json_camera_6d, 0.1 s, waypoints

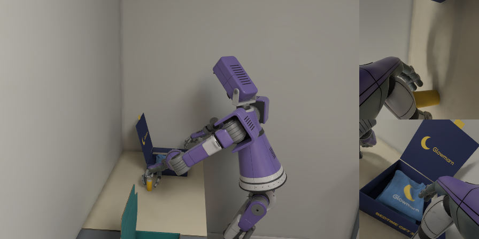R 97 195 2111, -17 93 32, -98 -19 3, 96, tips 15 -12 123, 23 104 125, 7 106 126, -10 40 66. L -176 383 1851, -29 88 -38, 93 16 -34, 51, tips 15 -13 124, 23 -80 125, 6 -80 125, -10 -41 66. Base. Camera 1008, 4 -95 -32
{"right": {"position": [0.097, 0.195, 2.111], "rotation": [-0.088, 0.312, -0.946, -0.982, -0.188, 0.029], "gripper": 0.096, "thumb": [0.015, -0.012, 0.123], "index": [0.023, 0.104, 0.125], "middle": [0.007, 0.106, 0.126], "ring": [-0.010, 0.040, 0.066]}, "left": {"position": [-0.176, 0.383, 1.851], "rotation": [0.240, 0.454, 0.858, 0.927, 0.155, -0.341], "gripper": 0.051, "thumb": [0.015, -0.013, 0.124], "index": [0.023, -0.080, 0.125], "middle": [0.006, -0.080, 0.125], "ring": [-0.010, -0.041, 0.066]}, "base": [0.000, 0.000, 0.000]}

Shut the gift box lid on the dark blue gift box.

{"right": {"position": [0.095, 0.193, 2.110], "rotation": [-0.087, 0.310, -0.947, -0.984, -0.178, 0.032], "gripper": 0.096, "thumb": [0.015, -0.009, 0.124], "index": [0.023, 0.104, 0.125], "middle": [0.006, 0.106, 0.126], "ring": [-0.010, 0.040, 0.066]}, "left": {"position": [-0.176, 0.378, 1.851], "rotation": [0.240, 0.454, 0.858, 0.927, 0.156, -0.341], "gripper": 0.052, "thumb": [0.015, -0.013, 0.124], "index": [0.023, -0.079, 0.125], "middle": [0.006, -0.080, 0.125], "ring": [-0.010, -0.041, 0.065]}, "base": [0.001, 0.000, 0.000]}
